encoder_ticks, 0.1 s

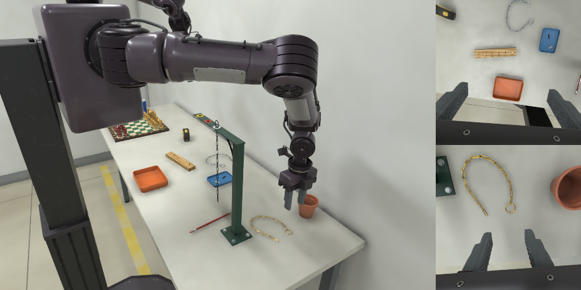R joints 89 44 -128 80 -52 5 -137, 501 -321 135, -1 -1 -100, 100 -9 -1, 44. L joints -30 134 35 116 -68 31 147, 435 268 437, 0 0 -100, 0 -100 0, 110. Torso joints 862. Base. Camera -88 -771 695, 50 74 -45, 83 -56 -1
3062,2549,586,2960,1462,2109,494,44,1702,3574,2450,3372,1271,2398,3724,110,862,0,0,2048

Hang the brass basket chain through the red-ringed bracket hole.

2977,2518,605,2887,1511,2097,565,44,1702,3574,2450,3372,1271,2399,3724,110,862,0,0,2048
